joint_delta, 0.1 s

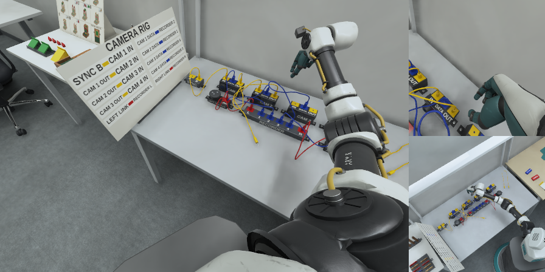R joints 36 61 68 45 -72 27, 488 -694 978, 12 13 -98, 72 -70 -1, 13, tips 15 27 124, 15 66 125, 6 44 75, -10 41 66, -21 39 59. Torso joints 310. Base. Head -29 50. Camera 88 -44 1402, 52 -31 -80, -48 -88 3

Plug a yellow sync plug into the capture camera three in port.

R536484560412355522500t500500500i500500500m500500500r500500500l500499500 B500500500
